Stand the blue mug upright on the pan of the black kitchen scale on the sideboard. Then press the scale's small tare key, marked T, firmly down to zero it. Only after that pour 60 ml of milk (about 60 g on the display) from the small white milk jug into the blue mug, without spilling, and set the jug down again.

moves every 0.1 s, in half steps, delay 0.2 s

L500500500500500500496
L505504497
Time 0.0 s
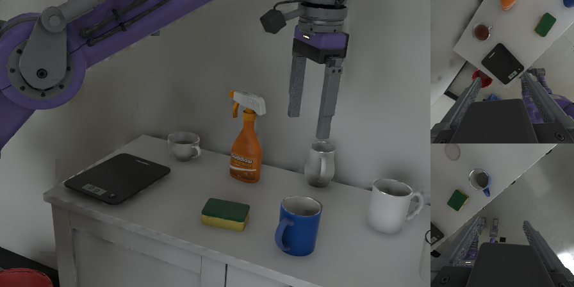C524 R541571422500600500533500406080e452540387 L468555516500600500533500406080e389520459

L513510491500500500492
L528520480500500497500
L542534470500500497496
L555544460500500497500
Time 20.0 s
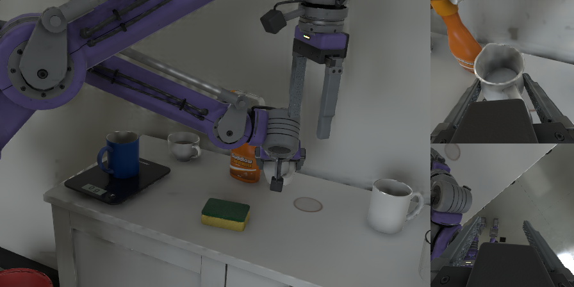C524 R541571422500600500533500406080e452540387 L539626499510566574599490495075e435549452

L390480495489470495500
L389480496489470495500
L389480496490470497500
L390484495490470497500
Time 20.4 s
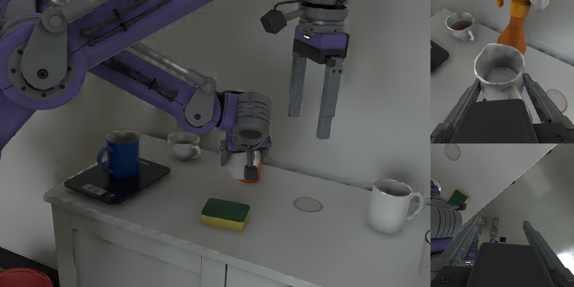C524 R541571422500600500533500406080e452540387 L516622497497571570598487518075e423537453

L393488495490470497500
L396494498489470495500
L401500502489472495500
L412504504487476492500
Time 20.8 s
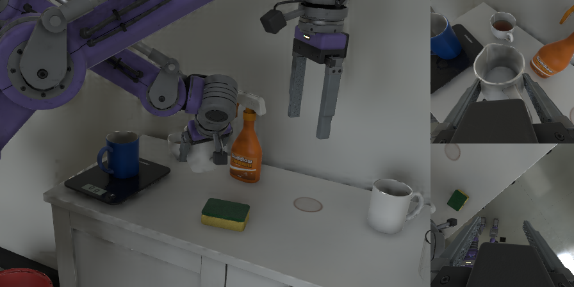C524 R541571422500600500533500406080e452540387 L493620497485577563591486539075e410528454

L426506506485480489500
L441506510483484483500
L454506511480490480500
L467502512480496475500
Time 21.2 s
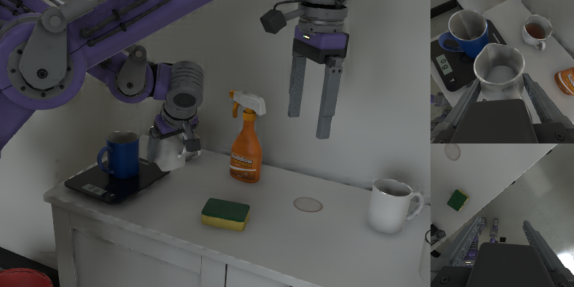C524 R541571422500600500533500406080e452540387 L475621499484586549582483555075e396522455

L477496512479498473500
L484492512480498472500
L488492511481500474500
L489494508485500479500
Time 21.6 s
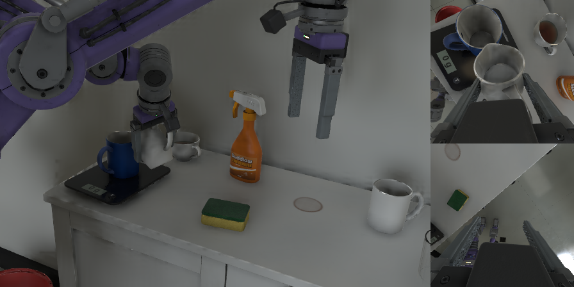C524 R541571422500600500533500406080e452540387 L471621501499593536577478559075e382518453

L492494506488500484500
L495494503492500489500
L497496502495500493500
L498498501498500497500
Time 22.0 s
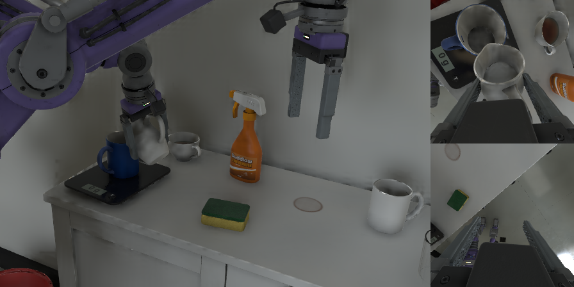C524 R541571422500600500533500406080e452540387 L469620503512596527574474562075e375517451

hold
hold
hold
hold
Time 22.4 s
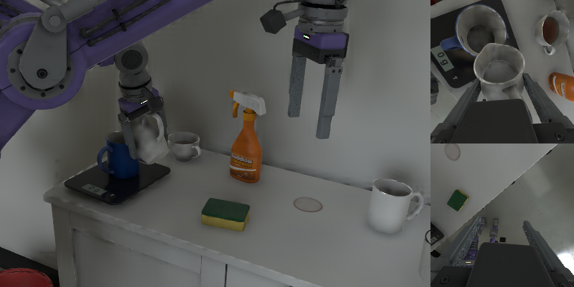C524 R541571422500600500533500406080e452540387 L469620503513596526574473562075e375517450

hold
hold
hold
hold
